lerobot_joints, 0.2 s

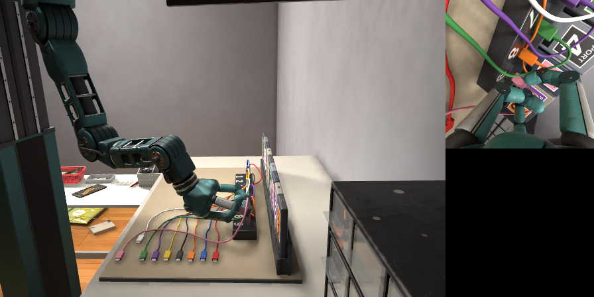R joints 23 19 82 14 -79 -33, 633 -125 59, 90 17 -41, 40 7 91, 26, tips 0 29 106, 15 9 136, -16 9 136. Torso joints 731. Base. Camera 759 -858 436, -23 93 -27, 97 24 -3
{"j1.pos": 22.9, "j2.pos": 18.7, "j3.pos": 82.1, "j4.pos": 14.3, "j5.pos": -79.2, "j6.pos": -33.2, "grip.pos": 18, "thumb_x.pos": 0.0, "thumb_y.pos": 29.2, "thumb_z.pos": 106.1, "index_x.pos": 15.0, "index_y.pos": 8.7, "index_z.pos": 136.0, "middle_x.pos": -15.5, "middle_y.pos": 9.0, "middle_z.pos": 136.0, "t1.pos": 730.8, "forward.pos": 0.0, "left.pos": 0.0, "turn_left.pos": 0.0}

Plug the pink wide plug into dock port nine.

{"j1.pos": 22.7, "j2.pos": 18.8, "j3.pos": 81.5, "j4.pos": 14.2, "j5.pos": -78.6, "j6.pos": -33.2, "grip.pos": 8, "thumb_x.pos": 0.0, "thumb_y.pos": 29.0, "thumb_z.pos": 106.3, "index_x.pos": -6.1, "index_y.pos": -3.4, "index_z.pos": 117.0, "middle_x.pos": 5.9, "middle_y.pos": -3.0, "middle_z.pos": 117.0, "t1.pos": 730.8, "forward.pos": -0.1, "left.pos": 0.0, "turn_left.pos": 0.0}
